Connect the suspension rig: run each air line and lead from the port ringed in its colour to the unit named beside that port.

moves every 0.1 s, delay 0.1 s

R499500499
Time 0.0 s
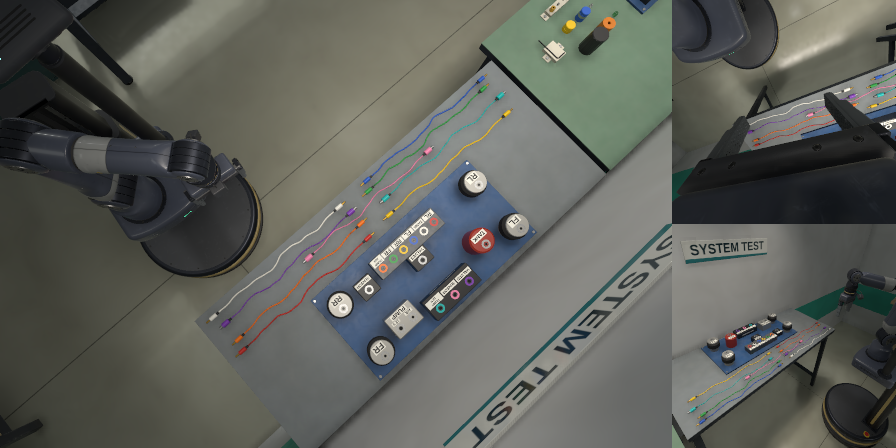C581 R431754309499600500581501558110e347700319

B501502500
B503507501
B505515502
B507522503
R501500501 B510529504
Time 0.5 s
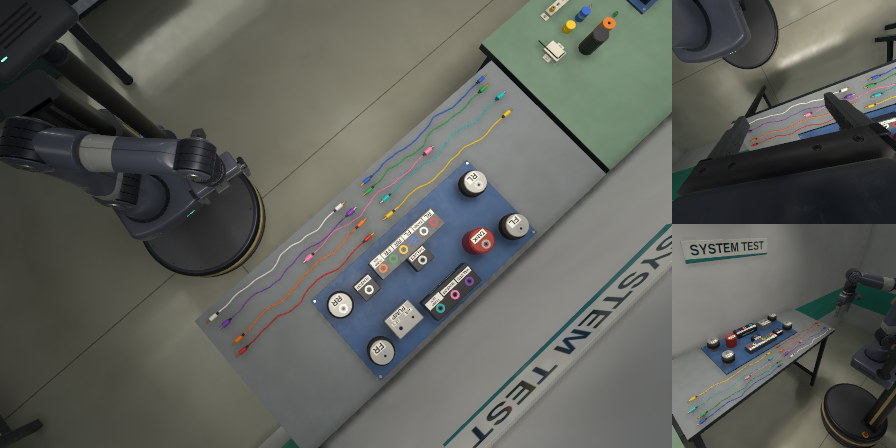C581 R436754311499600500581501558110e353700320

B513536505
B515542505
B516547506
B518553507
B520557507
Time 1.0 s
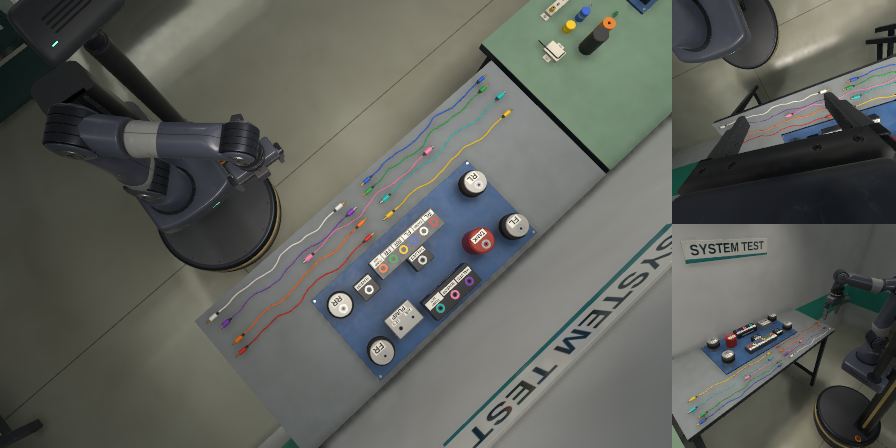C581 R461754320500600500580501560110e377700328

B521560507
B522564508
B523566509
B523567509
B523568509
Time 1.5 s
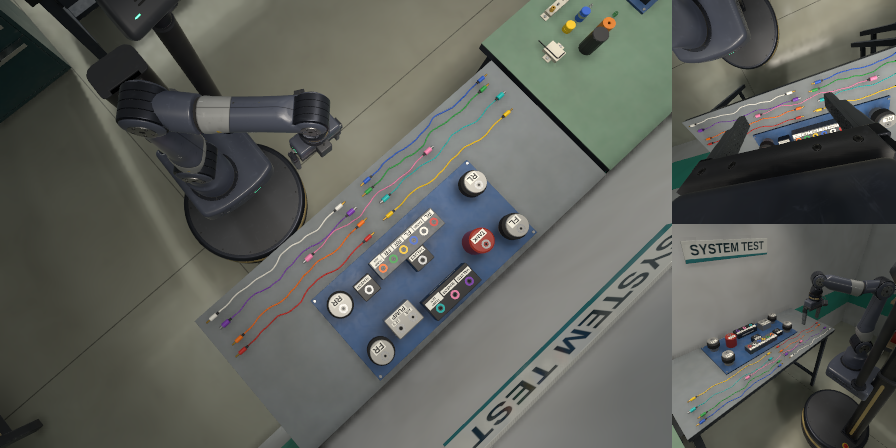C581 R496754335499600500578501563110e412700340

B523567509
B523567509
B522564508
B522563508
B521559508
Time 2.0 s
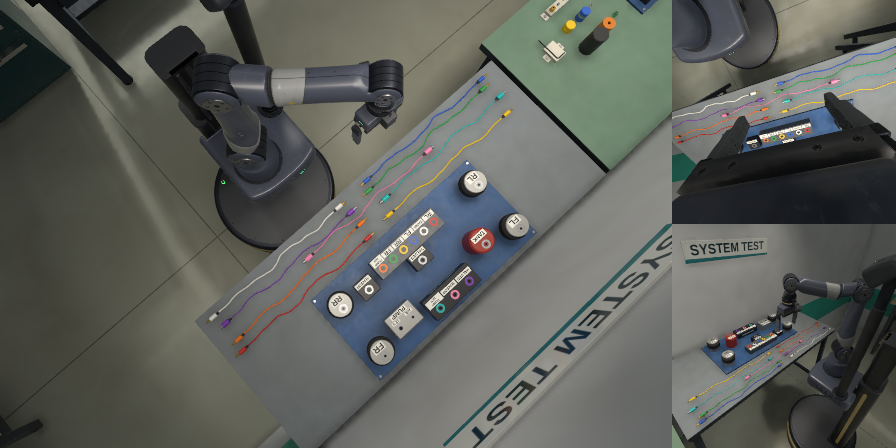C581 R529755350499600499576501565110e441700351

B519556507
B517551506
B515544506
B513538505
B512532504
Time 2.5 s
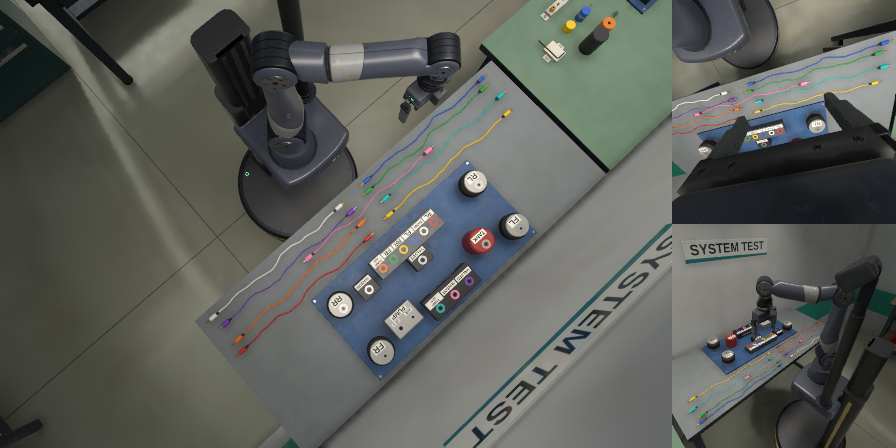C581 R556754363499600499574501567110e470700363

B509525503
B507518503
B504511502
hold
hold
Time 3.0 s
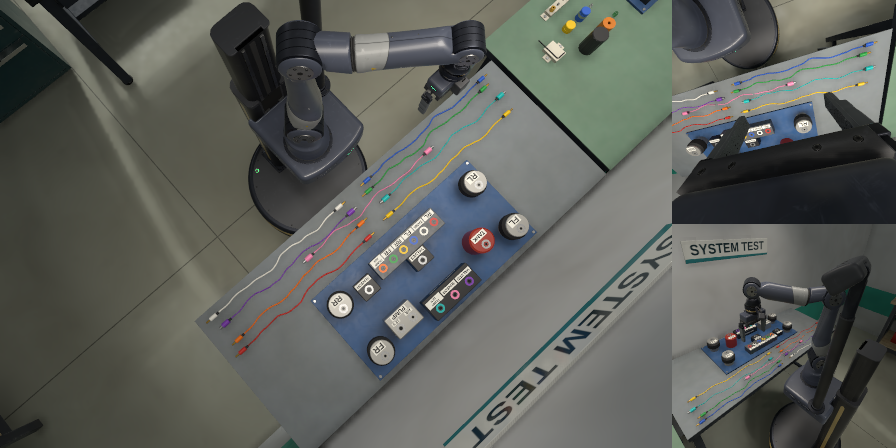C581 R567755369499600499574501568110e482700368

hold
hold
R499500499500501500460
R495503495502504501460
R490509489504508503460
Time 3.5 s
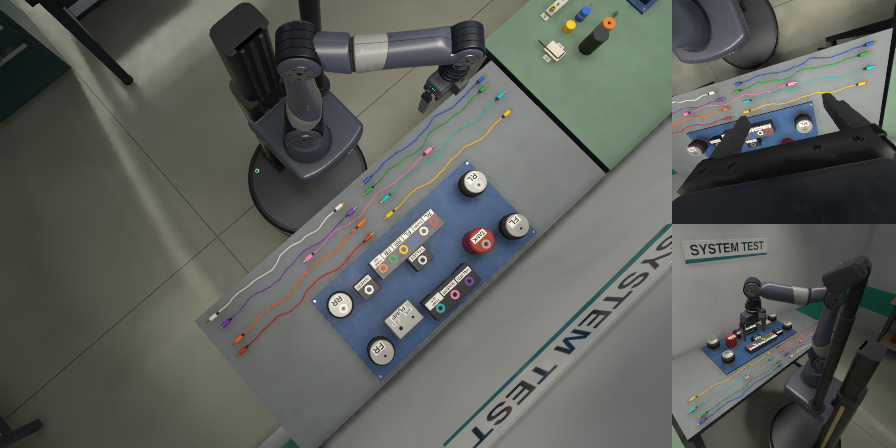C581 R566755368499600500575501567101e482700368

R484517480507513505460
R478523473509517506460
R473528467510520506460
R470531464511520505463
R468532463511520505500
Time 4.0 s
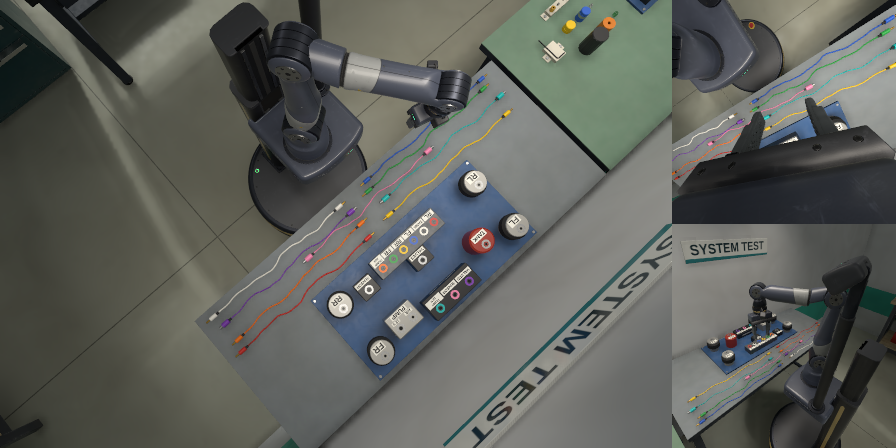C581 R554768353492598519592500539052e479700368

R469532463511520504500
R469533463511520503500
R470533463511519502500
R469533463512519501500
R470533463512519500500
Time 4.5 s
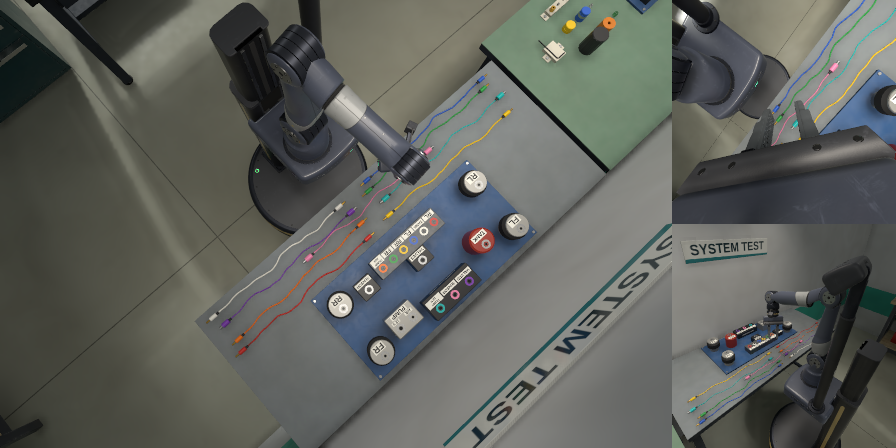C581 R539784336498591541600500506033e481700366

R470533463511519500500
R470534463511520499500
R469536463511520498500
R470536464511519497500
R471537465511519496500
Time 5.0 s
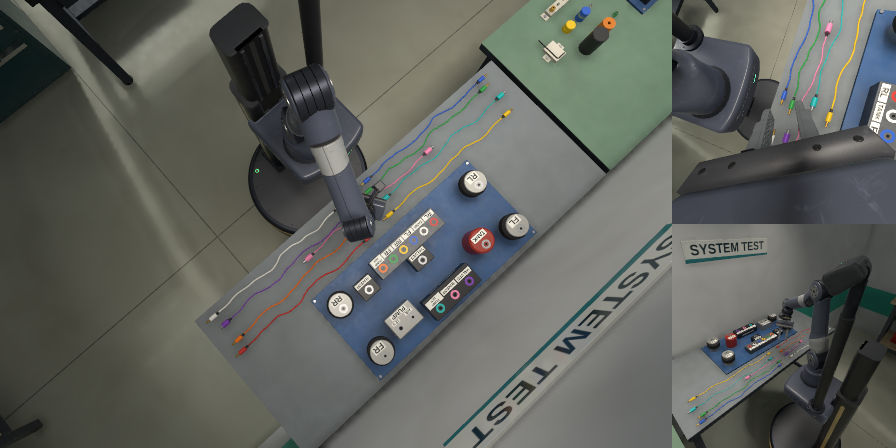C581 R522803317519579558595500469033e487703347

R472539466510520495500
R475540469510520495500
R479538475509519494500
R487534484508518493500
R495526494507516494500
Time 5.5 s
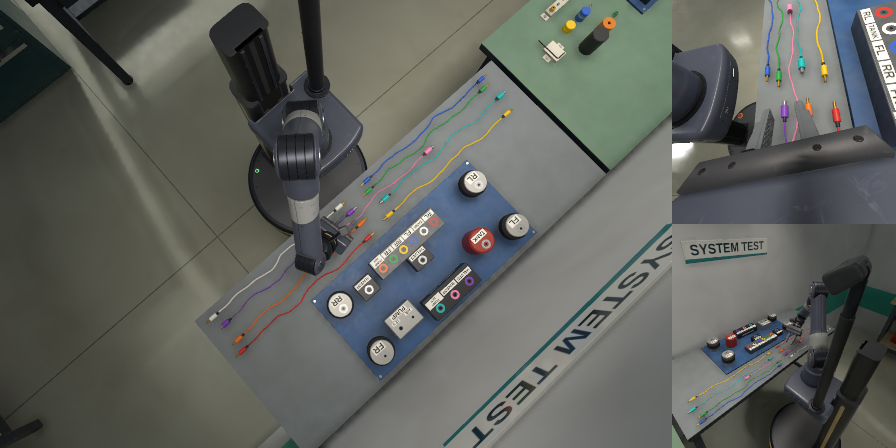C581 R509825301552562559575500434033e478718314

R500516499504511496500
R501507501502506498500
R501502501
hold
hold
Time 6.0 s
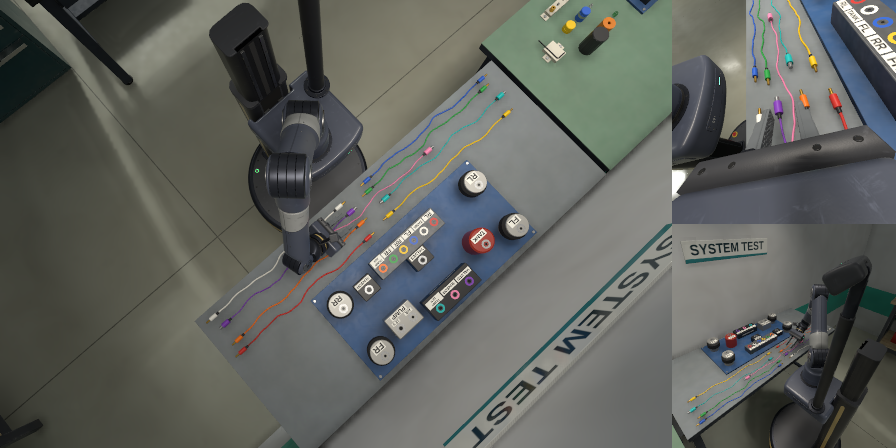C581 R509829300561557555567500426033e476722309

hold
R501503504500500500492
R503508509
R505515514500501500500
R506520518
R506523517499501500500
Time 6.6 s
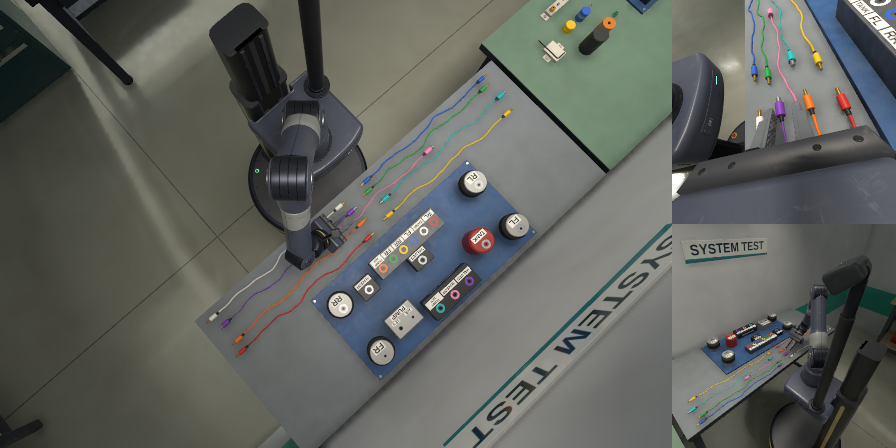C581 R511834305561557555567500425025e476723308

R505523514499501500500
R503517508
R501508503
R501507502499500501476
R501507502499500501500
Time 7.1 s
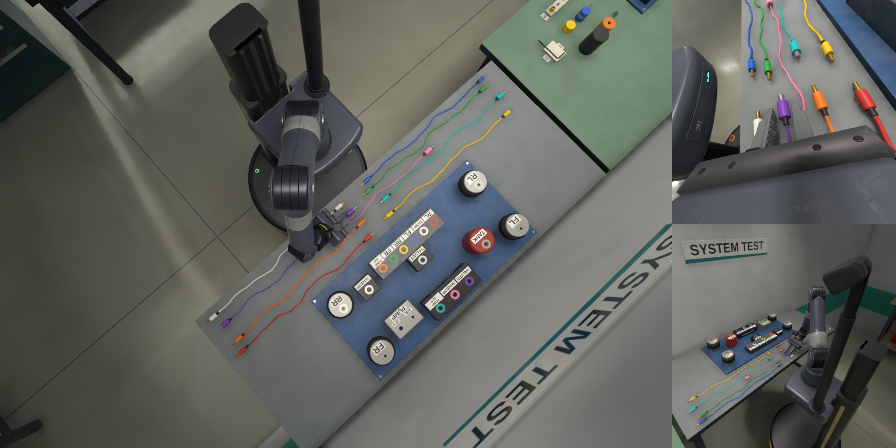C581 R512841309562557554566500425024e477727303

hold
hold
hold
hold
hold
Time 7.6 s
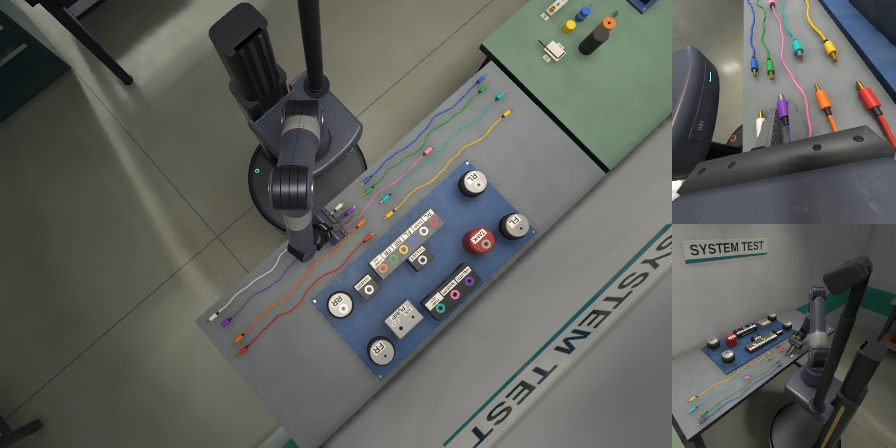C581 R512841310562556555566501425015e477727303

R503506499498501501518
R503505499
R503504500
hold
R498499505
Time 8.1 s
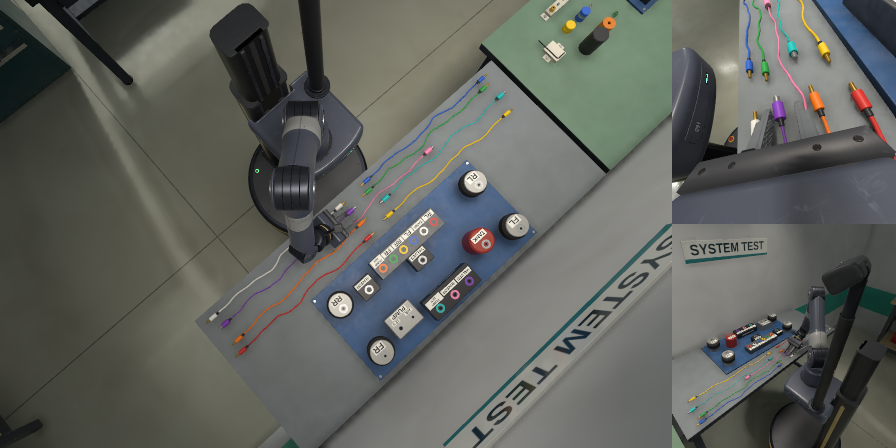C581 R513841308563557554565500424032e477727303

R497493504
R495485497
R492481491
R493487491
R495495494
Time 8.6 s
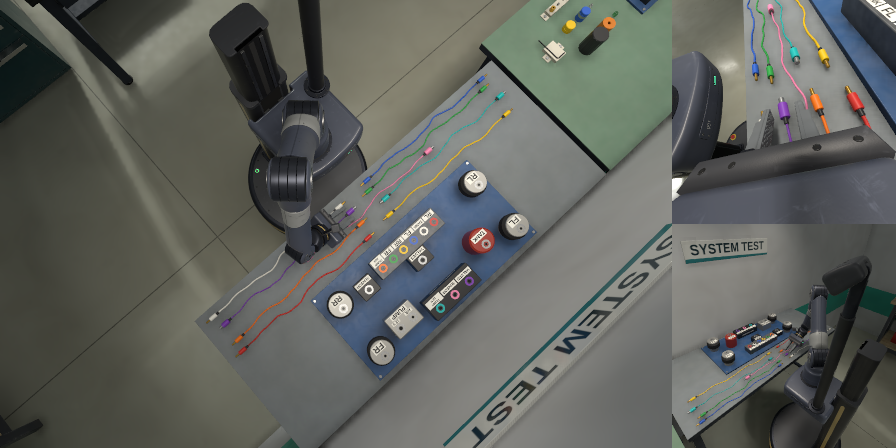C581 R510835307562558553565500424033e476723307

hold
R499500499
hold
hold
R502502503500500500490
R503505505
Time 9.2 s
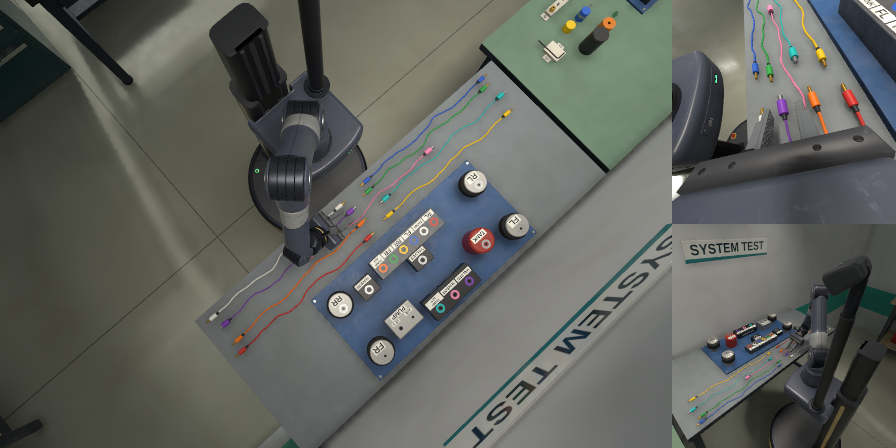C581 R509834306562558553565500424033e475723308

R505509507500499500500
R506512509
R505514508
R504515506
R502511503
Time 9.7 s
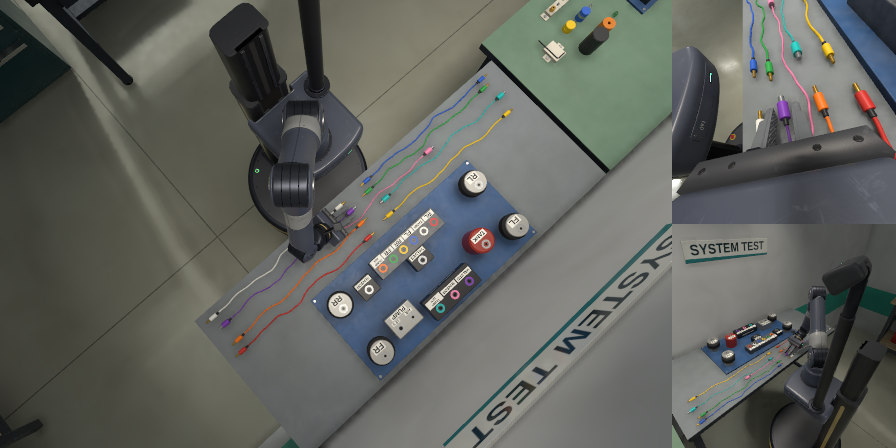C581 R512840309561557554566500425023e477726304

R501508502
R501508501499500500477
hold
hold
hold
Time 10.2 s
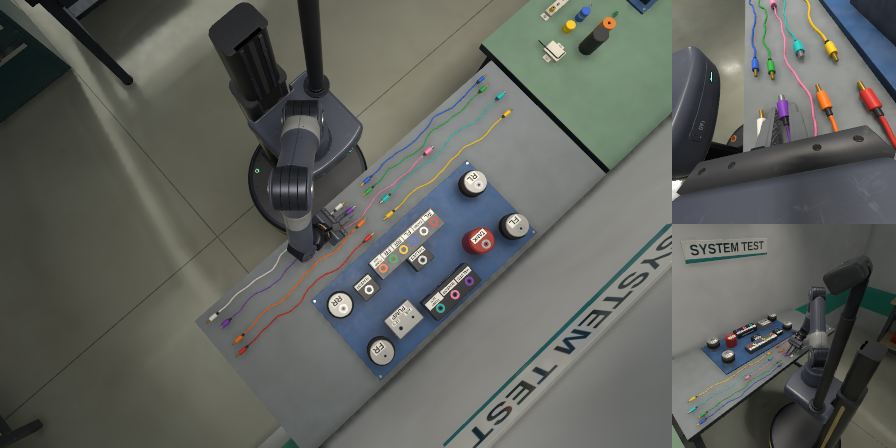C581 R512841310562555556567501425015e477727303

hold
hold
R503507499498501502518
R503505499
R502505500498500501500
R504504499
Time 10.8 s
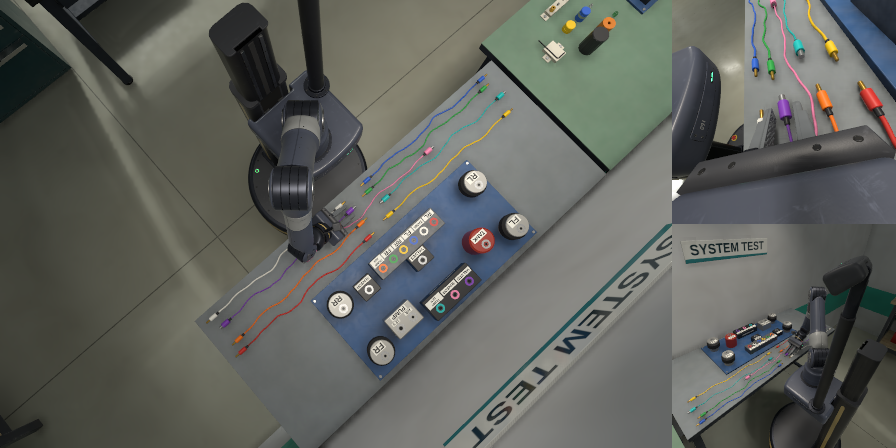C581 R511841310561556555567501425031e477727303

R504499498
R502493498
R497485496
R492482492
R492487491
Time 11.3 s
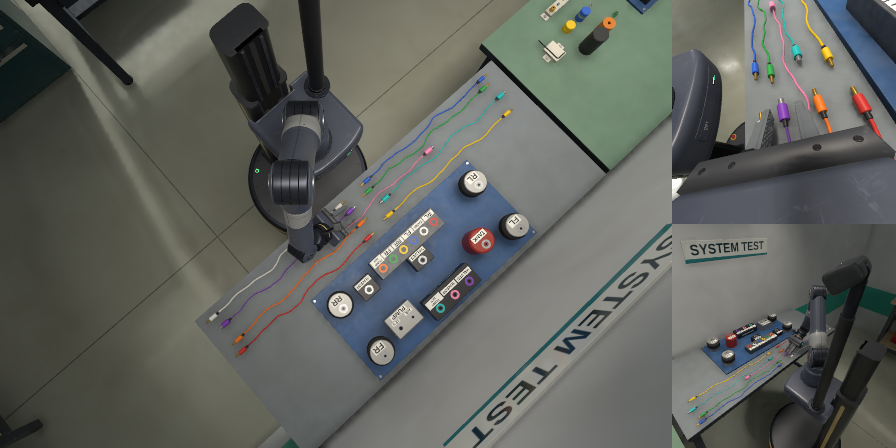C581 R511836308561557554566500425033e476723307

R494495494
R497499497
hold
hold
R501502502500500500490
R503505504
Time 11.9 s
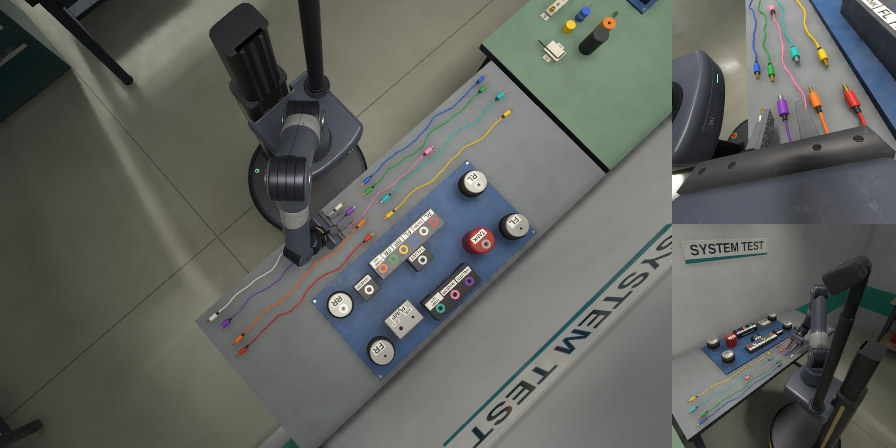C581 R509834306561557554566500425032e475723307

R504509507
R505513508
R505515507
R503515505
R501510503
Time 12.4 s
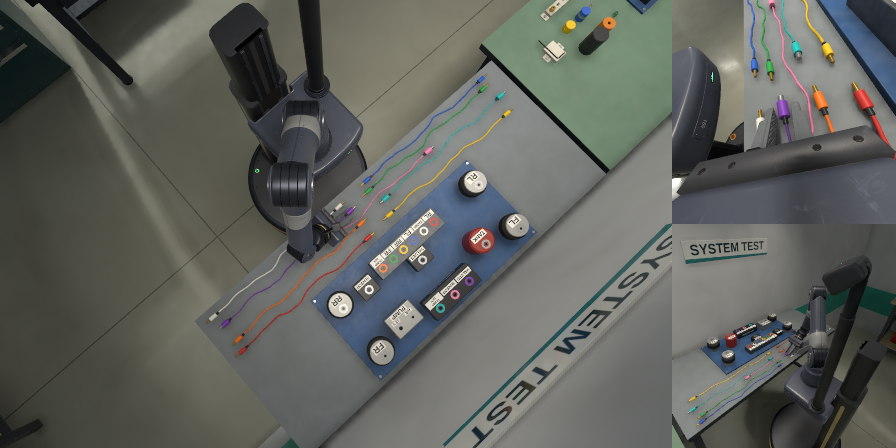C581 R512840309561557554566500425023e477727303

R501508502499500501477
hold
hold
hold
hold
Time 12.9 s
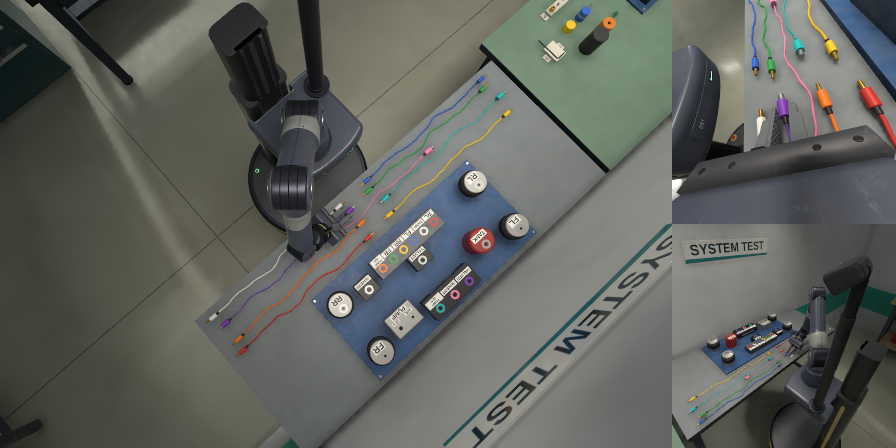C581 R511841310562556555567501425015e476727303

hold
R503507499498501501518
R503505499
hold
R500504502
R498500505499499501500
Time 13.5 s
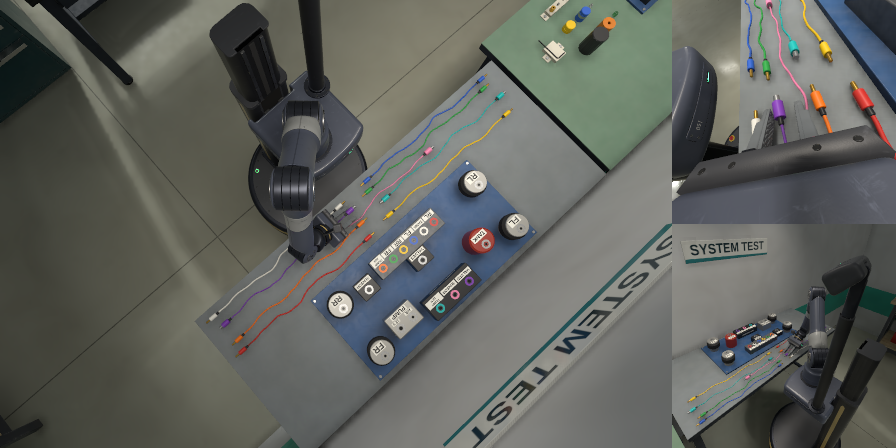C581 R512841309562556554566500425032e477727303

R497493504
R494485498
R491482492
R492487491
R495495494
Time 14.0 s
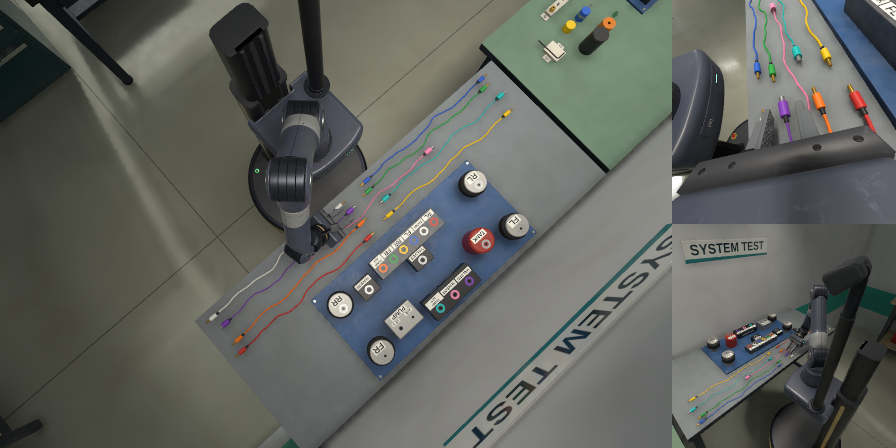C581 R509835307561557554566500425033e475723307

R497499497
hold
hold
hold
R502502503500500500490
R504505505
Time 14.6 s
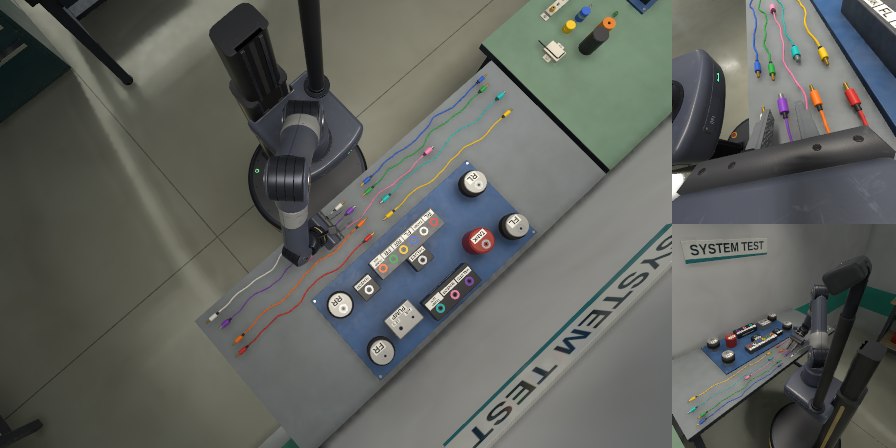C581 R509835306561557554566500425028e475723307

R506509507
R507512509500499500500
R506514508
R504515506
R502511503
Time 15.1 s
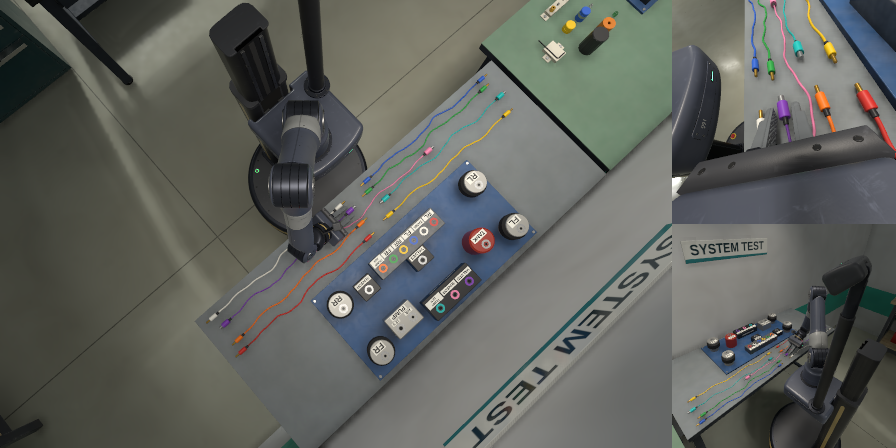C581 R512840310561557555567500426023e477726304

R501507502
R501508502499500501477
hold
hold
hold
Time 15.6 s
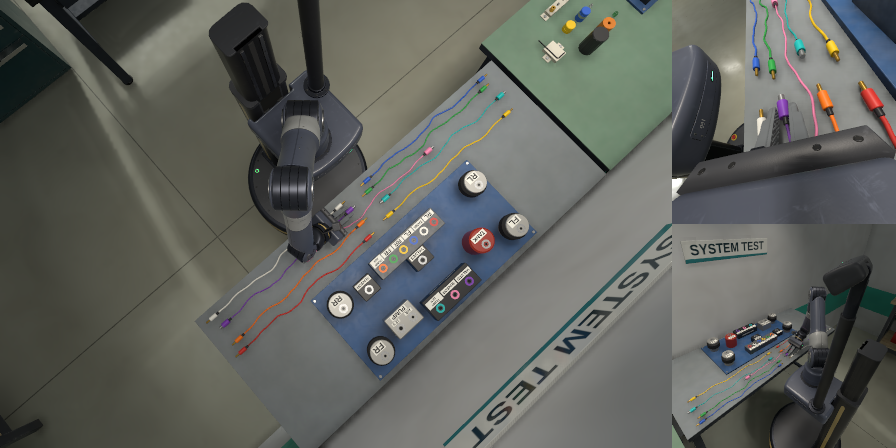C581 R511841310561556556567501426016e477727303

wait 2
R503506500498500501518
R503505500
hold
R499504505
R498499506
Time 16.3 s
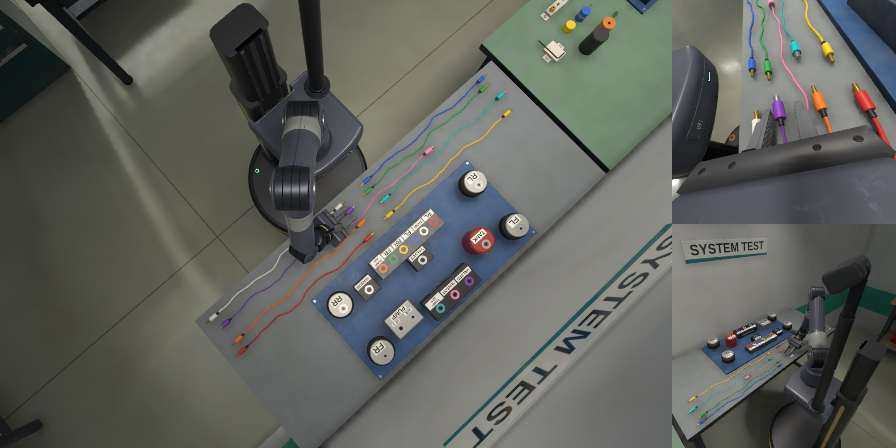C581 R513841309562556555567500426032e477727303

R497493505
R495485497
R492482491
R492488491
R494495494
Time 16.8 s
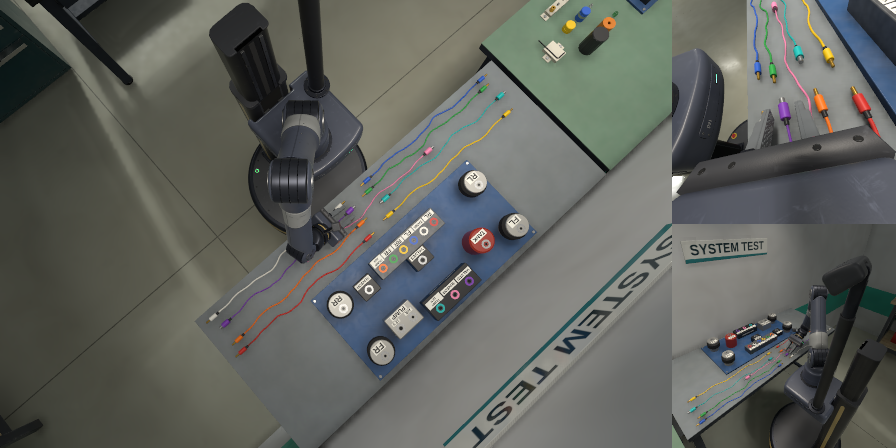C581 R510836308561557555567500426033e476723307

R497499497
hold
hold
R501502502500500500490
R503505504
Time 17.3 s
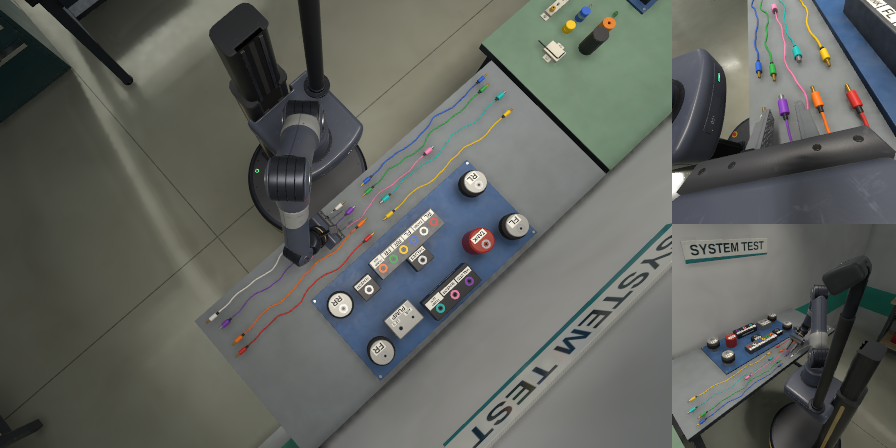C581 R509835307561557555567500426033e475723307

R505509507
R506512508
R505514507
R503515504
R502511502
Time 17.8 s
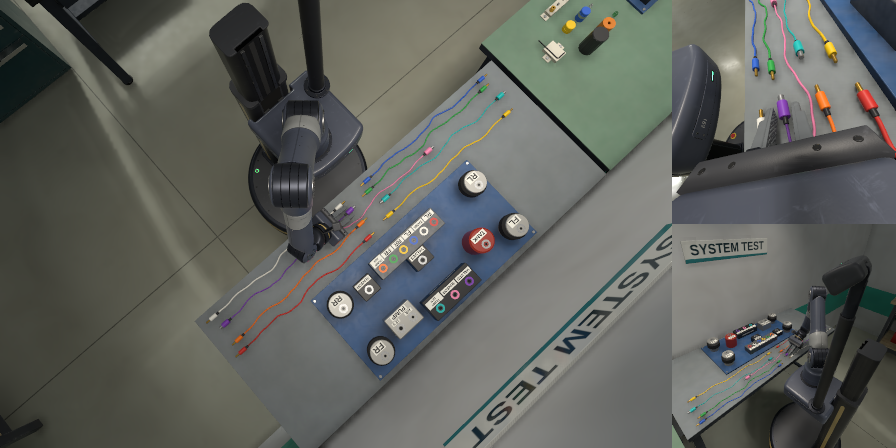C581 R511840310561557555567500426023e477726304

R501508501
R501508501499500501477
hold
hold
hold
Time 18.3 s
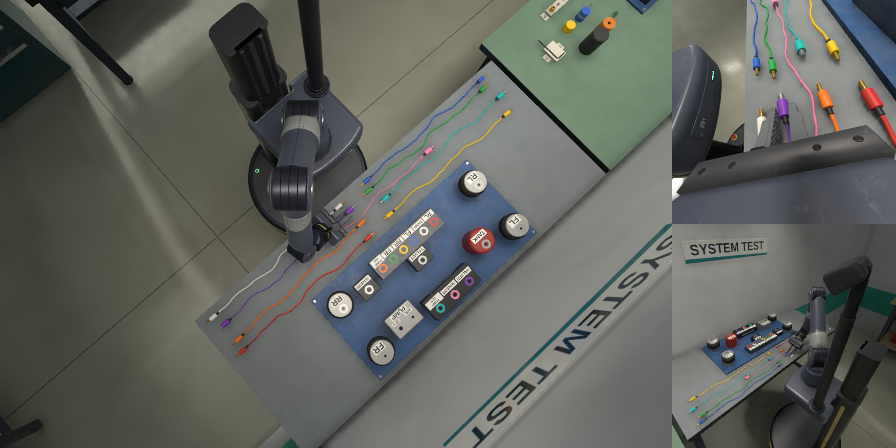C581 R511841310561556556567501426015e476727303

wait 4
R502506500498501502518
R503505500
hold
R504504498
R504499498
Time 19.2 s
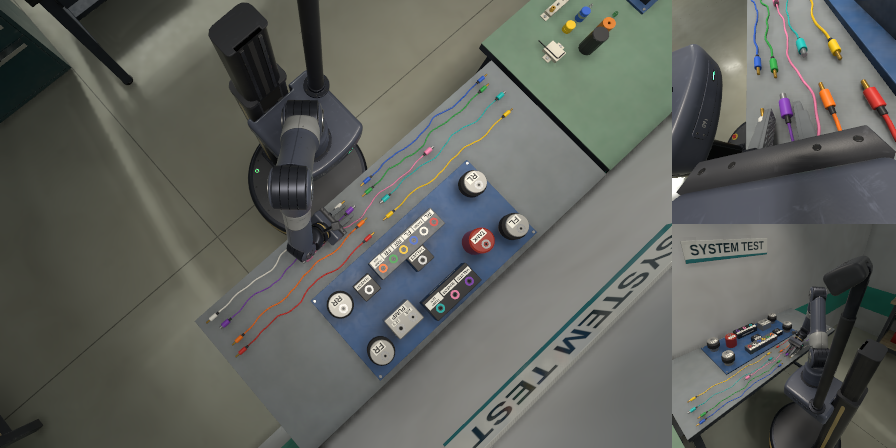C581 R511841311561556556567501426032e476727303

R503493497
R497485495
R492482491
R492487491
R494495494
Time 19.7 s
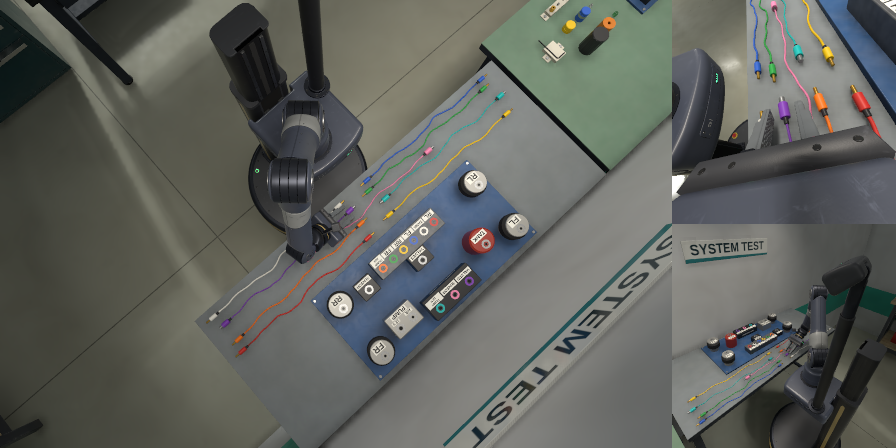C581 R510835308561558555567500426033e475723308

hold
hold
hold
hold
R502502502500500500490
R504505505
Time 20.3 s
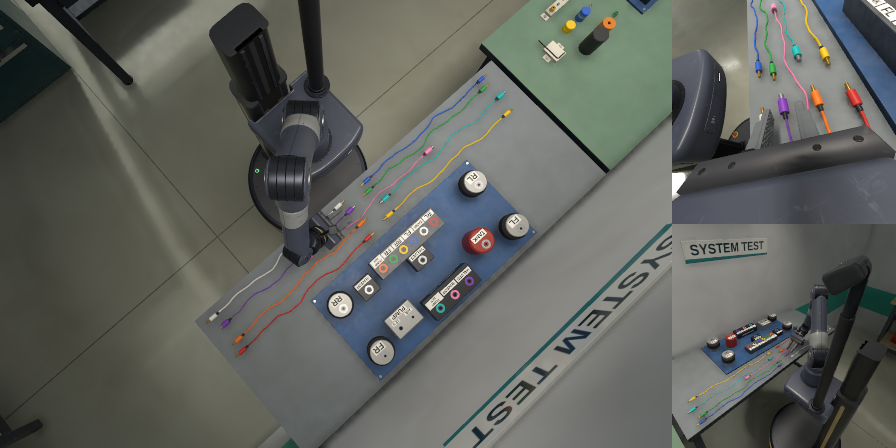C581 R508834306561558555567500426033e475723308

R506509508
R507512509
R506514508500499499500
R504515506
R502511503
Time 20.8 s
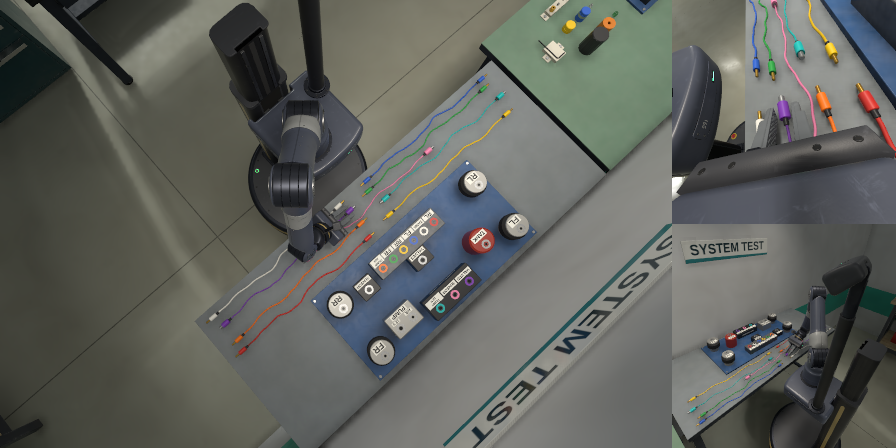C581 R512840310561557555567500426023e477726304

R501507502
R501508502499500501477
hold
R503508501498501501500
R503508500
